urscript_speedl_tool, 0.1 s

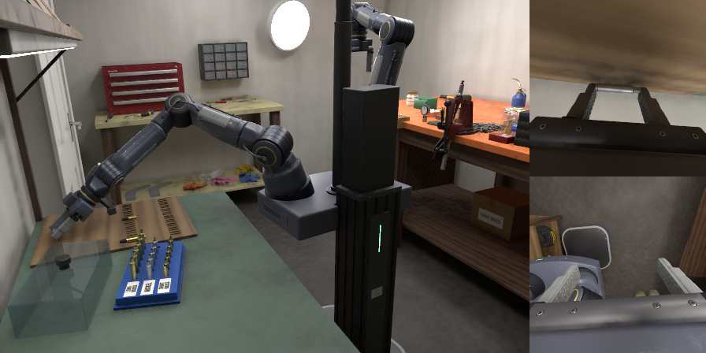R 377 139 1770, 0 100 0, 88 0 48, 110. L -636 516 1120, -67 62 -42, 52 0 -85, 59. Base. Camera 547, -1 31 95, 100 4 0

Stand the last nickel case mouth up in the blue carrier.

speedl(in_tool([-0.004, 0.003, 0.000, 0.00, 0.00, 0.00]), a=5) # right
rq_move(0) # right
speedl(in_tool([-0.004, 0.023, -0.044, -0.24, -0.02, -0.25]), a=5) # left
rq_move(144) # left
set_base([0.000, 0.000, 0.00])
